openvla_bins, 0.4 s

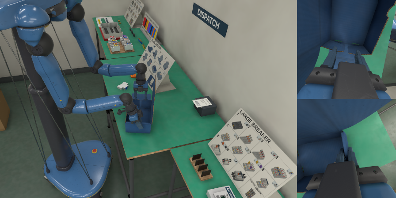R -47 164 1414, 36 73 59, -4 64 -77, 15. L -54 -7 1580, -3 83 56, -100 -4 1, 58. Base. Camera 1076, 4 -78 -63

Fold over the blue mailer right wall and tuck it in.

120 147 145 129 131 124 24 128 128 128 128 128 128 159 128 128 128
